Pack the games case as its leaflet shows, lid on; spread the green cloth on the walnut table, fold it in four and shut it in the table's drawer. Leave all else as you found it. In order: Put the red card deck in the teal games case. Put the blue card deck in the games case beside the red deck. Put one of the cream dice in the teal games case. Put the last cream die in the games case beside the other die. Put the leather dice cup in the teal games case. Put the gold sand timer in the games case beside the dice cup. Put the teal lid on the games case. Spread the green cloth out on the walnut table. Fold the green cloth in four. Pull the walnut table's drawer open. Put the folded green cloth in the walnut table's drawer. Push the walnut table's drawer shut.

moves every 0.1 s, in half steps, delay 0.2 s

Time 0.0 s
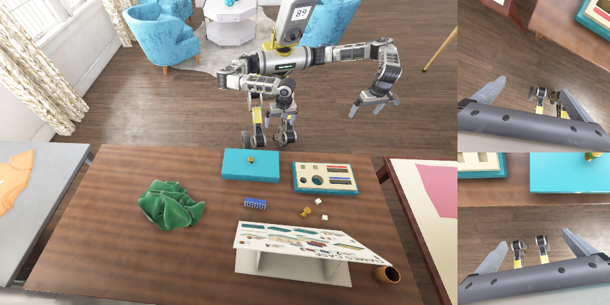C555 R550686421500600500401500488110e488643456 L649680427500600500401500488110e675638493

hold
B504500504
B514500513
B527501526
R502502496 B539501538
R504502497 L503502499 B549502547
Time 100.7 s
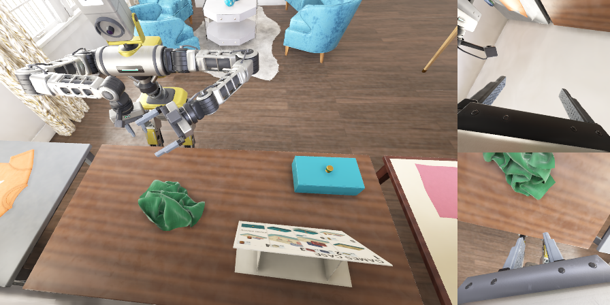C555 R400652386500600500407500462038e329596400 L431616345418511443555546430109e512613439

L558552410583442597500
L544560421581446598500
L529566432578450599500
L515574443576452598500
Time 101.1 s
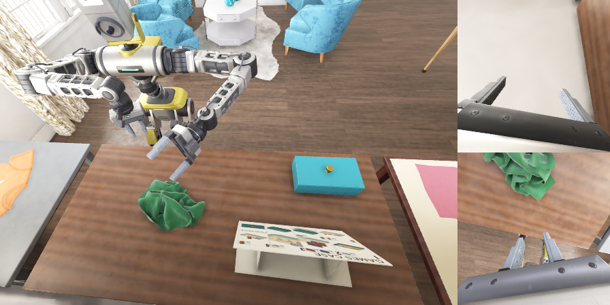C555 R400652386500600500407500463038e329596400 L444625323445510417516599502109e509613433

L504584455574450597500
L496592467573448592500e470506452
L490600479572446589500e468504453
L482602491570442584500e467512454
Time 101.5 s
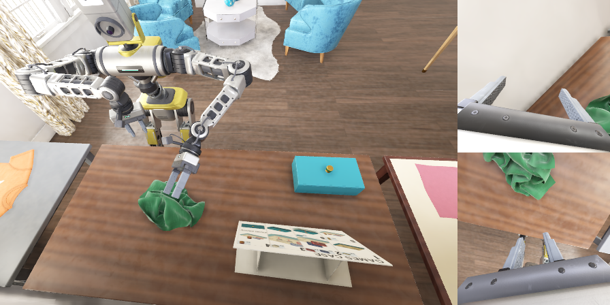C555 R400652386500600500407500463038e329596400 L446642311465530411440566546109e504614422

L478606505570440579500e466516456
L479604516569438572500e468518462
L487600522568432561500e465518462
L500592527567426549500
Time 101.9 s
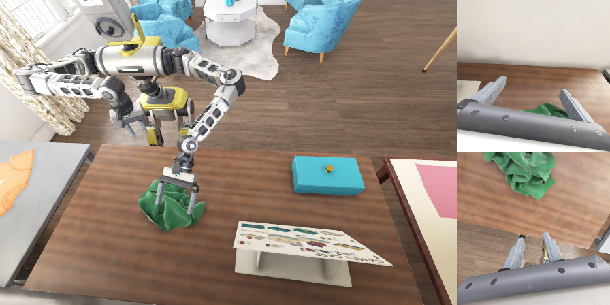C555 R400652386500600500407500463038e329596400 L442665310475558423404493526109e496616412

L518578527561428535500
L531560527552434521500
L537542529546442512500
Re500498500 L536530531541448507500e480512486
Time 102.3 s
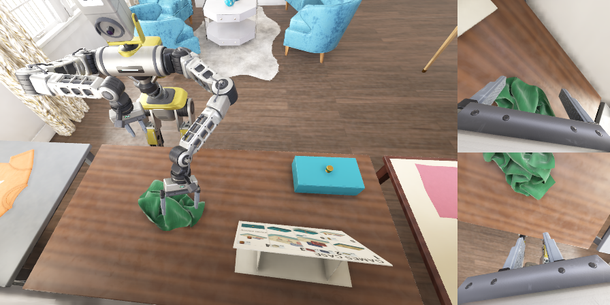C555 R400652386500600500407500463038e329596400 L444684316488584448414464463109e489620405

L531522531536454504500e482514487
L524520532532460503500e483510489
L518514531530466504500e485508490
L512510530527470504500
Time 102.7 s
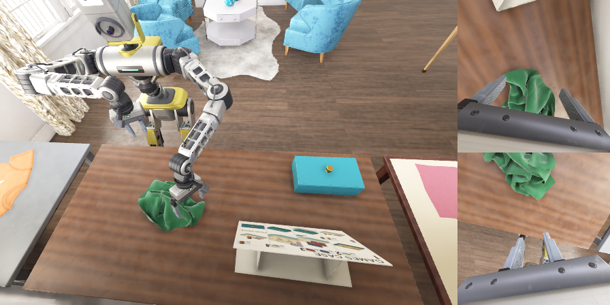C555 R400652386500600500407500463038e329596400 L451691322499596473438478425109e484623401

L511508528523474503500
L506504523520478501500
L504502520515484501500
L502500514511488501500
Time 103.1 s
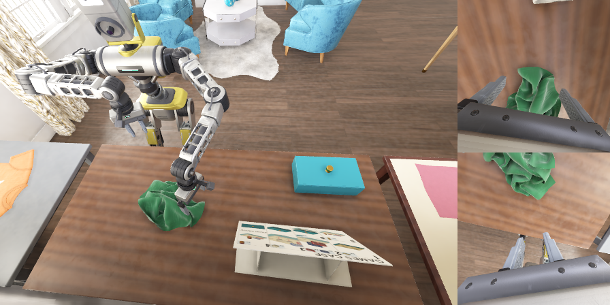C555 R400652386500600500407500462038e329596400 L454693329500600492457493410109e481624400

L502500510508492502500
hold
hold
hold
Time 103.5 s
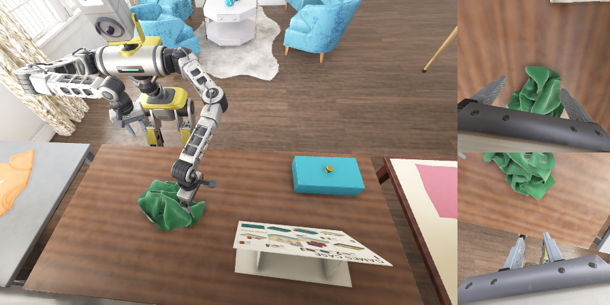C555 R400652386500600500407500463038e329596400 L455693332500600500465500406109e479625399

L500500500
R503502504503502499500
R508502511506506496500
R513504515510510494500e500500500
R517504520513512491500e502498501
R522504524519516489500e502498501
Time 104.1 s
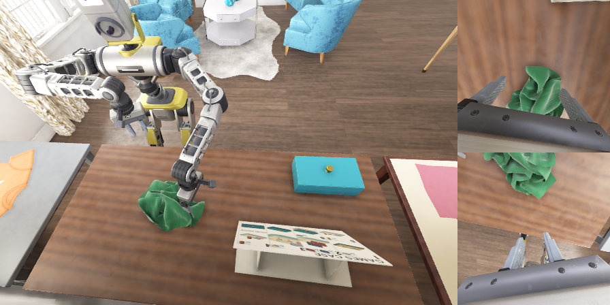C555 R400652387501600502407502465038e329596400 L455693332500600500464500407109e479625399

R526504529521520488500e503500499
R531502531524524487500e503502499
R536498536529528486500e503502499
R540494536534534486500e503502499
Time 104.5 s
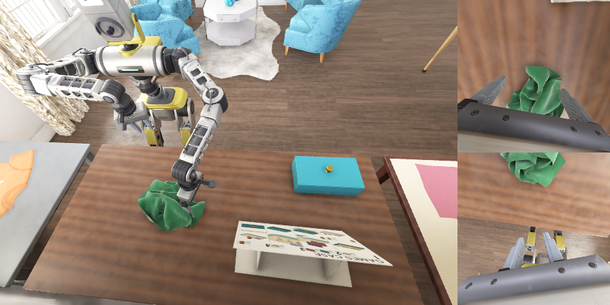C555 R405653392510599514404513477038e329596400 L455693332500600500464500407109e479625399

R546488534537538485500e503502499
R551484532541542485500e503502499
R556476526545548487500e504502500
R560470519548552488500e504502500
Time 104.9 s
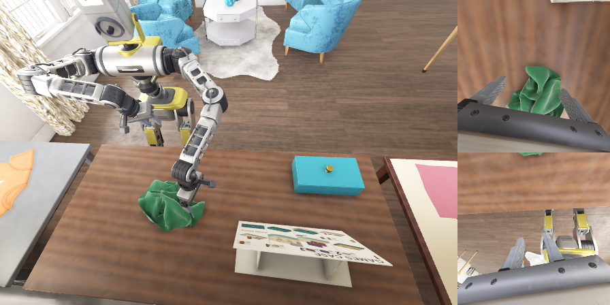C555 R414652400526591533404526506038e330596400 L455693332500600500464500407109e479625399

R563464509553556488500e503504499
R564460496555560489500e503502499
R564456483558564491500e503502499
R563454467562566493500e503504499
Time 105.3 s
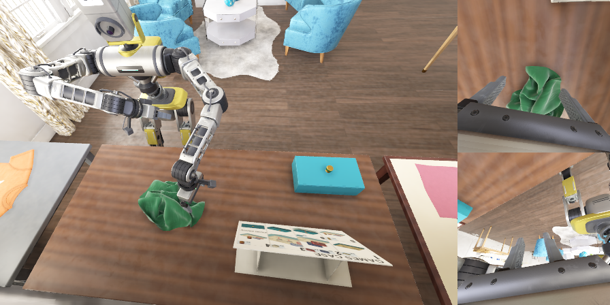C555 R427646403551572547418524552038e331597400 L455693332500600500464500407109e479625399

R559454449566568493500e503504499
R554458431570570495500e503504499
R545464415573572496500e503502499
R536474402576574495500e503504499
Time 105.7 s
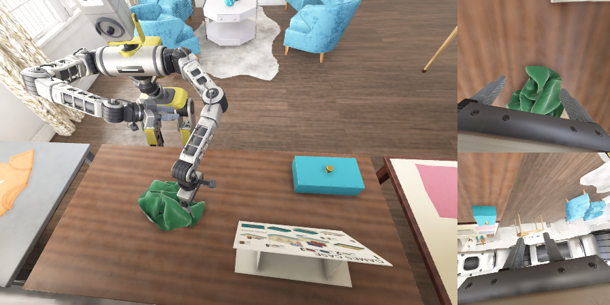C555 R441636396578546542455494589038e332597400 L455693332500600500464500407109e479625399

R524484389578574496500e503504499
R508494381578574496500e503502499
R494506377580574495500e503502499
R479520376581574494500e503504499
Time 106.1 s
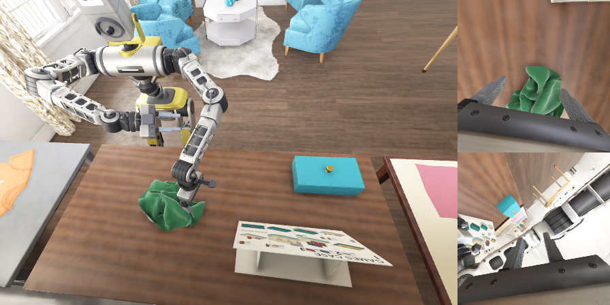C555 R448630375596526513504443582038e334598400 L455693332500600500464500407109e479625399

R466534380581574494500e503504499
R452546385581576494500e503504499
R442554393583578490500e503506499
R430566403585582486500e504510497
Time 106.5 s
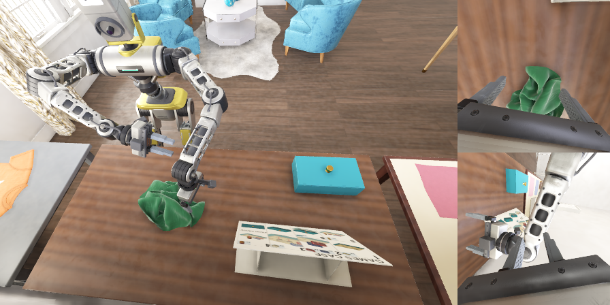C555 R444634348593525473531408523038e334598399 L455693332500600500464500407109e479625399

R422578419588586486500e504516496
R419580438586586485500e504518496
R427578462581582485500e505526494
R436570480570576486500e505528494
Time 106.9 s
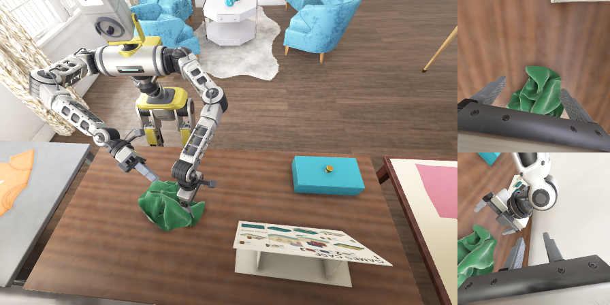C555 R428649327570544444511416447038e335600399 L455693332500600500464500407109e479625399

R443562494562570488500e505528494
R447554503554564491500e503530495
R453548510548560493500e504530496
R455544513543556495500e504528497
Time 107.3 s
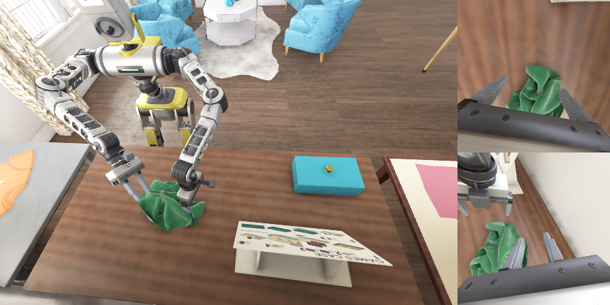C555 R414664322542570442461456419038e336606397 L455693332500600500464500407109e479625399

R458538517538552496500e501526498
R461534521533548496500e500526496
R463530520530544499500e501524498
R466526519527538500500e504522497
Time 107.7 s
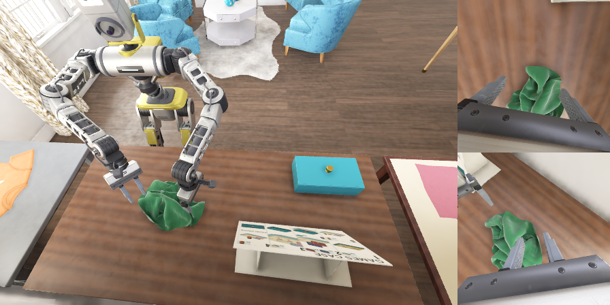C555 R404674325524585454427485434038e337613396 L455693332500600500464500407109e479625399

R472522520524532501500e505518498
R475518519520528501500e501516498
R481514515515524501500e500512500
R483512512513518502500e503510499
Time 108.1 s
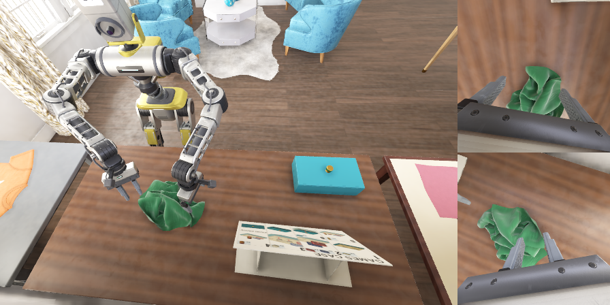C555 R396680330513594467410497456038e337617396 L455693332500600500464500407109e479625399

R490508511508512502500e500508500
R495506506504508502500
hold
hold
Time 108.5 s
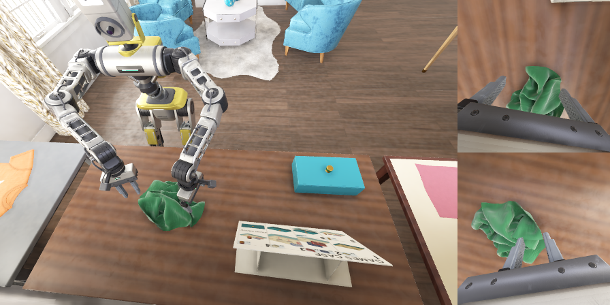C555 R393682333508596475405500470038e337620396 L455693332500600500464500407109e479625399

hold
R500522500500498500523 L500524500501500498478
R500544500502498501540 L500544500501500498460
R500548500 L500550500
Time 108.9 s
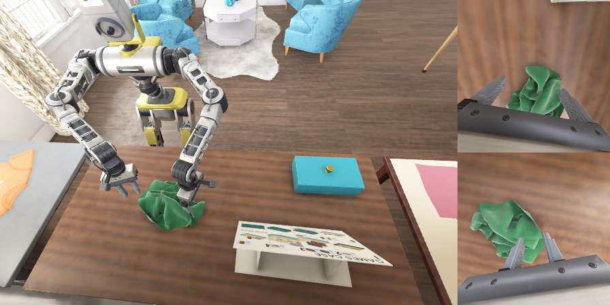C555 R393683333507596475404500471038e337620396 L455693332500600500465500407108e479625399

R502538501 L500538500
R500522500 L499522502
R500508500
hold
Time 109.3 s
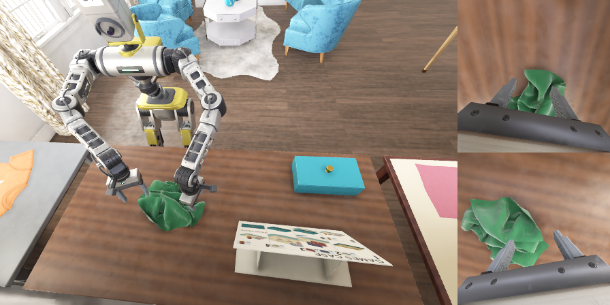C555 R393692333507597476404500471078e338625396 L454703332500600500465500407069e477630398

hold
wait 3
R499510497500500500495 L501512498500498500495
R497526496500500500485 L500526496500496500483
R498546495 L498544495500496500500
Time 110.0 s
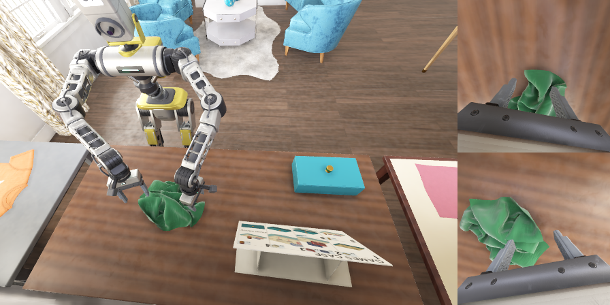C555 R393693333507597476404500470078e338626396 L454703332501600500464500407069e477630398

R497560492499502497495 L499556493500496500494
R499560493 L501558494500496500500
R498552495 L500550496500496500500
R501538498 L499538497
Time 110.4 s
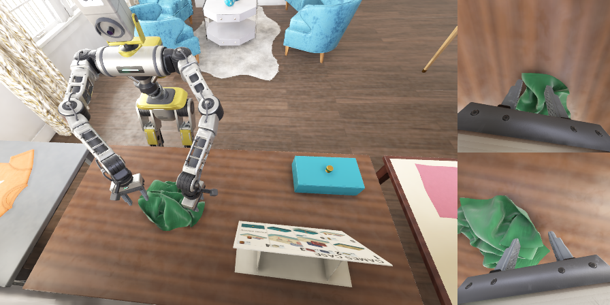C555 R392702332508597476404500471058e341632397 L454712331500600500467500406046e473635397

R501526498 L500526500
R498516499 L500516500
R500508500 L500510500
R502504501
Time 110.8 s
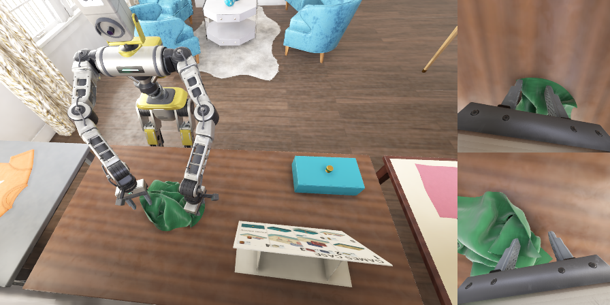C555 R392711331508597475404501471058e344638399 L454720330500600501469501405046e469640396

R502504501500500500460 L500506500500500500490
R500502500500500500460 L499506502500500500490
R498502499500500500460 L498506504500500500490
R500500500 L501506503503500499490
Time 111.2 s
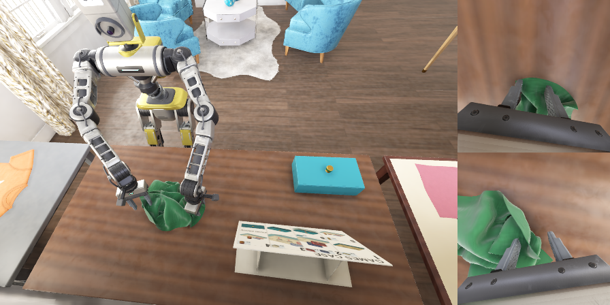C555 R392712331508597475404501471041e345638399 L454721330500600500469500405036e469641396

R501500498 L501506503503500499490
R501500498 L501506503502500501490
R501500503 L500506504502500501492
R502500501 L500506504501500498492
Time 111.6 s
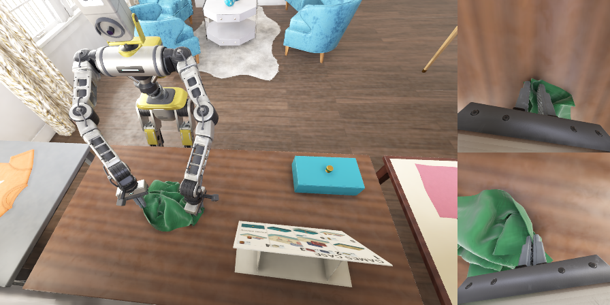C555 R392712331508596475404501471002e344638399 L454721330500600500469500405016e469641396

L501506503501500498500
hold
R499500502
R500498500 L501504503
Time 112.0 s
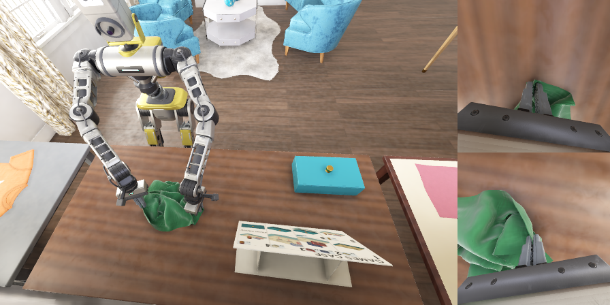C555 R392712331508597475404501471002e344638399 L454721330500600499469499405007e469641396

R499496497 L501502503
R501496498 L501502503500500500495
hold
hold
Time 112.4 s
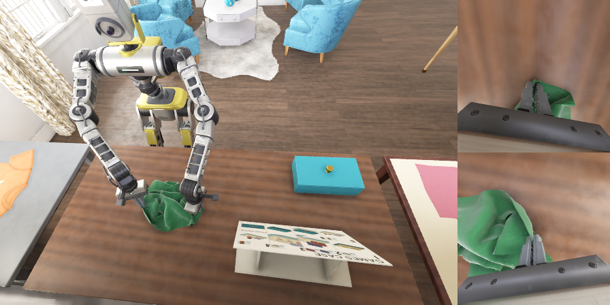C555 R392711331508597475404501471002e344638399 L454721330500600500469500405007e469641396

L502502501
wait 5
R496484504499496502500e486480493 L500486504501502498500
R492468512499492502500e463464488 L499466506500504500500
R482452522496490503500 L497440510497508501500
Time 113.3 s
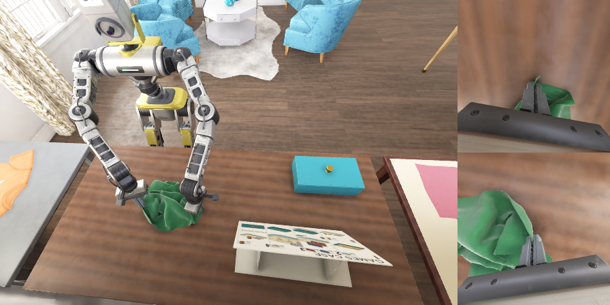C555 R392711331508597475404501471002e344638399 L454721330500600499469499405004e470641396

R474444534496484504500 L496420513497512501500e547450514
R464430545493478505500 L494412526494518499500
R458420557492472507500 L490414538490526497500
R455414563491470509500 L490414547488534496500
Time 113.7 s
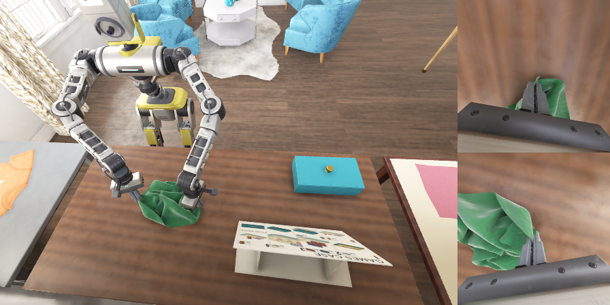C555 R389702336508596473407497463002e332628396 L454709332500600498464498407003e477633399

R454412564491470509500e420430518 L488414552487538498500
R453412564491470509500e427426526 L486416555486540497500
R455410563492470512500e433432531 L486414555487540496500
R456408561491470513500e440440535 L486414555487540494500
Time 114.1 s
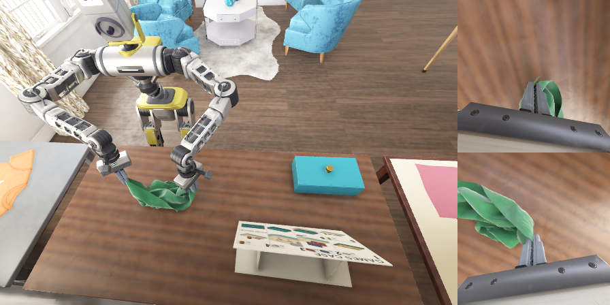C555 R379683349509594468417489445002e312613398 L452690342501599489443491418003e491623408

R457406559491472513500e445444539 L487412554486540493500
R455406558491474513500e446446545 L488412552486538493500
R457406559490474515500e452448547 L488410552487536491500
R458406557490474515500e454452551 L487410549487536489500
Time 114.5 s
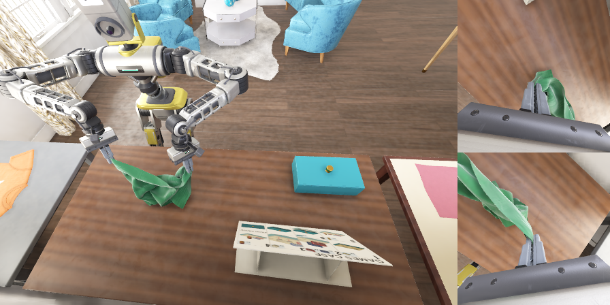C555 R370663362508592463432478430002e298600407 L450671354500597477421486440003e501616418

R458406557489476517500e455456554 L487410549487536489500
R457406559489476517500e458460557 L487410549487534489500
R454406560489478517500e461464561 L488410552487532489500
R454408560489480517500e463468562 L488410552486530488500
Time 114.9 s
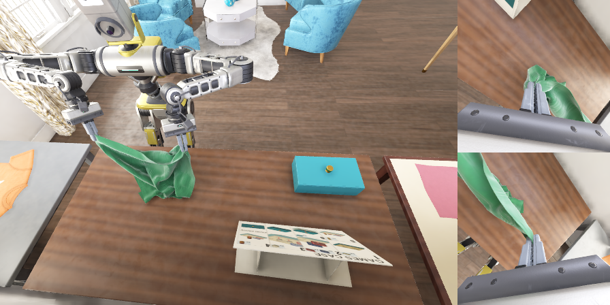C555 R361643375506590457449465421002e288589418 L447651365499594467407487466003e505611426

R454408562488482519500 L486412551486530488500
R454408562488482519500 L486412551486528488500
R453410564487484518500 L488414552486526488500
R453410564487486518500 L487414554485526486500e495464511
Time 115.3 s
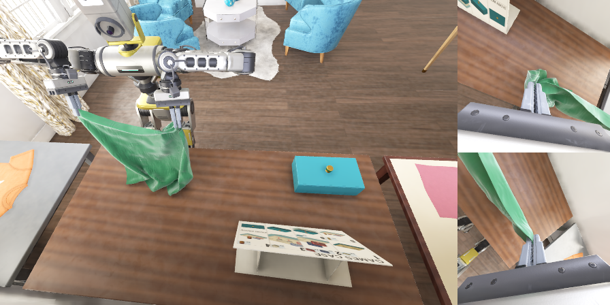C555 R351623389502586449466453418002e280582432 L445631377498590456401492489003e507606431

R455410563487486518500 L487414554485524486500e493460510
R458418557489486517500 L487414554485522486500e489458508
R463430548490488515500 L487416554486522488500
R471450535492494512500 L489424548486520488500
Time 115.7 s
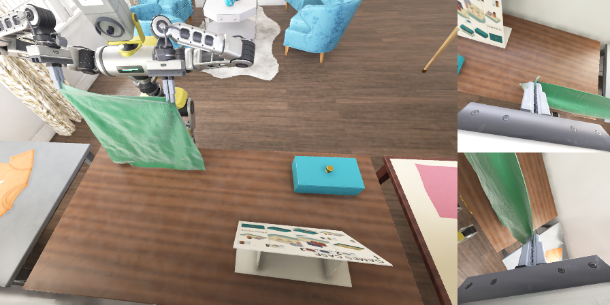C555 R341604403497581441483441421002e274579445 L442612389497584446400502509003e506599433

R483470521496498509500 L494436539487516489500e488466510
R489486508 L498456526493510492500e493472514
L501474516496506494500e496482513
L502488505e498492508
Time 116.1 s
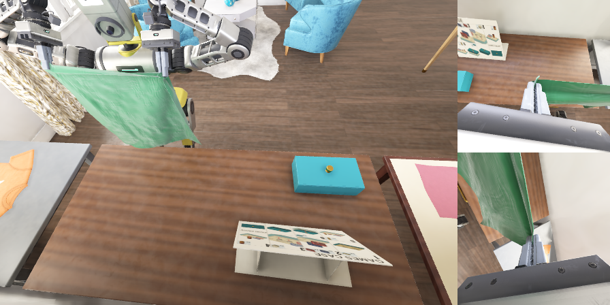C555 R336592411495577436493436424002e273579451 L439595400494578438404511524003e504591435

hold
hold
hold
hold
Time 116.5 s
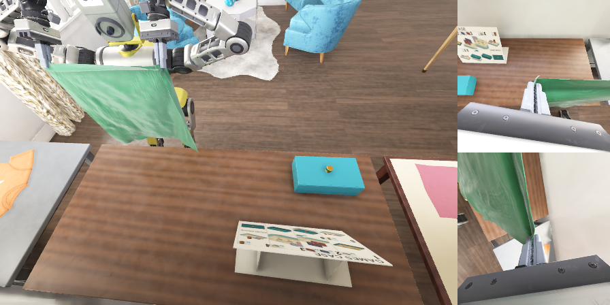C555 R336592412495577436493436424002e273579451 L438591402493577436405514527003e503588437

hold
hold
hold
hold
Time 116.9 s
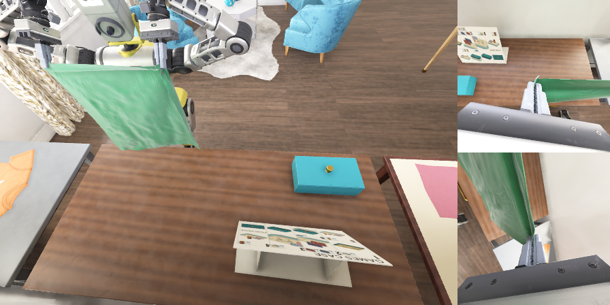C555 R336592412495577436493436424002e273579451 L438591402493577436405514527003e503588437

hold
hold
R499518497504500500500 L504518497505498498500
R501538494511500501500e496508496 L502540492510498498500
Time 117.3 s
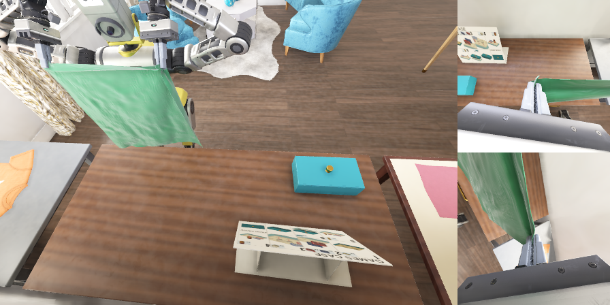C555 R336592412495577436493436424002e273579451 L438592402493577436405514527003e503588437

R498562472513502500500e492518485 L497562470514498498500
R497578447515502501500e492526471 L497578447516498499500
R495584428513502500500e493532465 L497586429513498500500
R494584423512500499500 L497586420512500499500
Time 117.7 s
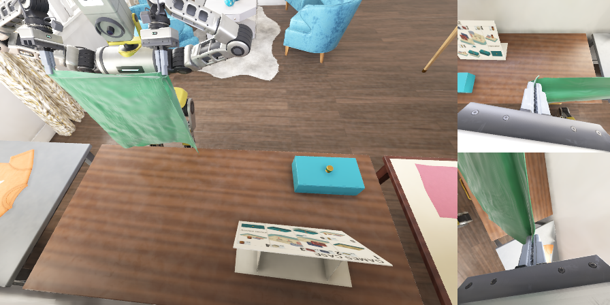C555 R336599410495580440493440420002e271581450 L438599400495581441405513527003e504591436

R493584420509500500500 L497584420510500498500
R491584420509500500500 L495586420509498500500
R494584419509500500500 L498586419507498499500
R494586419e506530465 L498586419
